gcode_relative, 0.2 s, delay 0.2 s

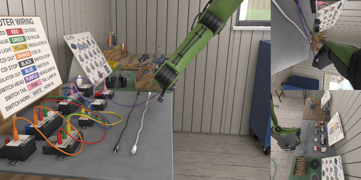R 15 -555 59, -85 -8 -52, 2 -99 13, 0, tips 14 36 124, 16 58 126, 7 44 65, -10 42 58. Base. Camera 810 158 358, -62 -73 -28, -77 64 0

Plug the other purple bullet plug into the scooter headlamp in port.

G91 G1 X8.8 Y-6.4 Z6.7 A-0.8 B-0.7 C1.2 S0.0
